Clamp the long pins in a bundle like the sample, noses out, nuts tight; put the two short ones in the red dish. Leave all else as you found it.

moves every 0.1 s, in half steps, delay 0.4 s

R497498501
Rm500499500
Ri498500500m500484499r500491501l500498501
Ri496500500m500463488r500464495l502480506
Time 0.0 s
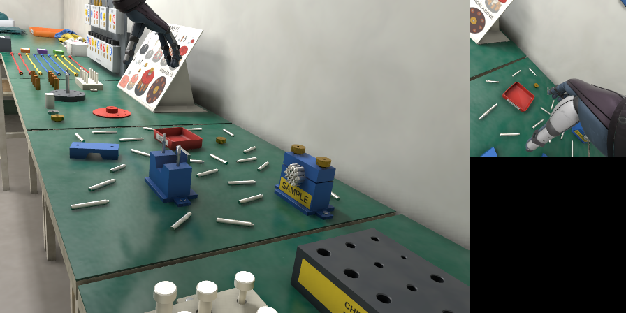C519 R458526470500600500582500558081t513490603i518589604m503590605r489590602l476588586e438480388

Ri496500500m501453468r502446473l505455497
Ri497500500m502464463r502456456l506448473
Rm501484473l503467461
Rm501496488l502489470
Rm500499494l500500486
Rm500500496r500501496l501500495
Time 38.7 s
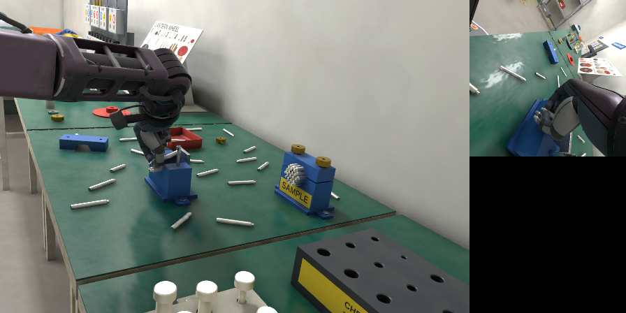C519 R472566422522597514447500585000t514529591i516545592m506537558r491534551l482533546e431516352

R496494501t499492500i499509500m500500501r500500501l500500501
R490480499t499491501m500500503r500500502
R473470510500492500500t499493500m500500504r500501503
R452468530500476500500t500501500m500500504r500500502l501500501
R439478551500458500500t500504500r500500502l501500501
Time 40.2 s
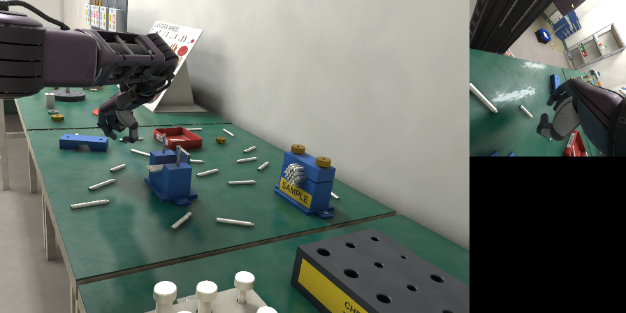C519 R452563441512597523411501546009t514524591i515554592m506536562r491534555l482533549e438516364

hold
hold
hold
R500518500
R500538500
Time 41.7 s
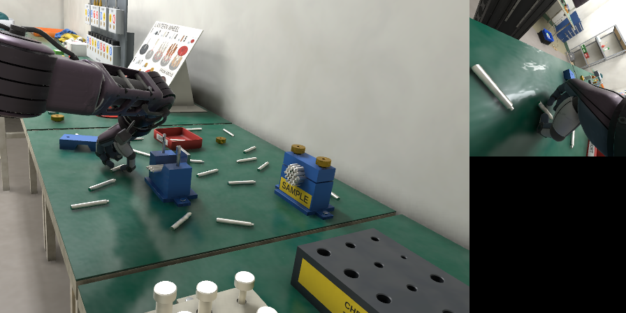C519 R451578442511597523410500544009t514524591i515554591m506536562r491534555l482533550e439521367

Ri501494500
Ri501494500
Rt501496500
Rt500496500i500495500
Ri500495500
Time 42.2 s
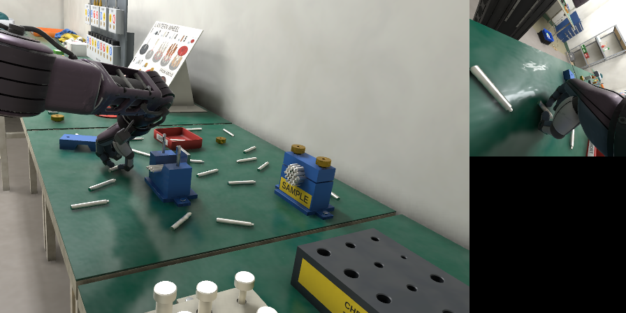C519 R450578442511597523410500544003t514528591i515552592m506536562r491534555l482533550e439521367

Rt500500499i500497500
Rt501509496i501494496m499500499r500500499
Rt502517492i503487491m500500497r500500498l501500498
R500502500t503521488i504484487
R500494500m500500497r500500498
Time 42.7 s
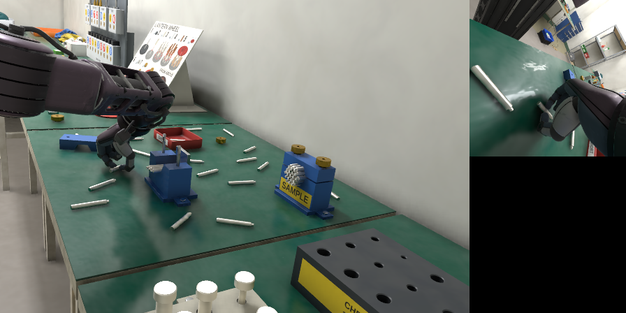C519 R450578442512597523410500544003t514525591i516545592m506536562r491534555l482533550e439521367

R499480502i504483487m500500497r500500498l501500498
R503456509500502500500t502519489i504484489r500500498
R507434523500504500500t501511494i503488492m500500497r500500498l500500498e507474511
R519432551500518500500t501507497i502491495r500500498l500500498e515474530
R533452585500538500500m500500497r500500498e521482551
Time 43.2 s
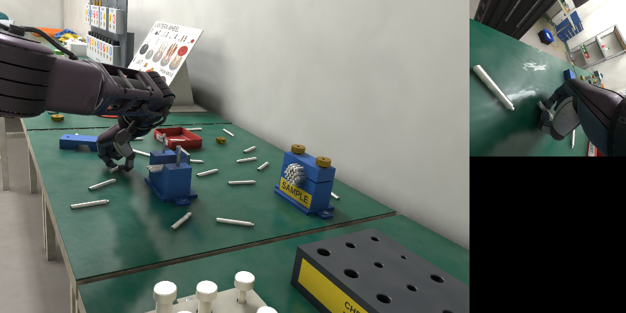C519 R451577441512597523410500544000t515530590i516544591m506536559r492534553l482533548e439521367

R544478608500556500500r500500498l500501498e524490567
R546494615500566500500t501509495i502490493m500501498r500501498e522490573
R545502612501572498500t501511494i503489492e517490569
R543502611503574499500t501513493i503487490r500501498l500501499e516486579
R543506610503570499500t502515491i504485488
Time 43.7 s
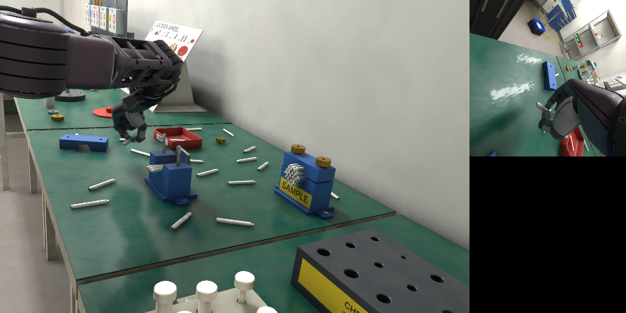C519 R456565454515597521419500559000t515530590i516544592m506537554r492534550l482533545e441517372

R543510610501564498500t502517490i504484487r500501499
R541520598501554498500t503518489i505482485
R531534578501538498500
R519542549501524498500
R508540522
